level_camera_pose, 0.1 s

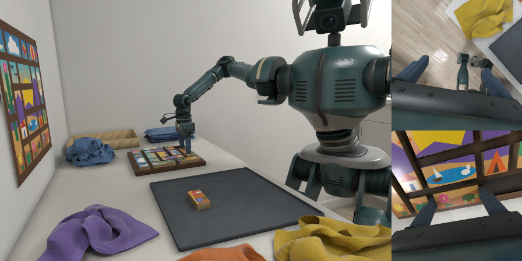R -63 304 1210, -1 100 -1, -32 0 95, 86. L 414 42 500, 0 100 0, -74 0 67, 110. Base. Camera 338, -1 18 98, 100 6 0
R484576552499600499468500595086 L603511375500600500426500567110 B500500500

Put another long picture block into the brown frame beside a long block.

R484576552499600499468500595096
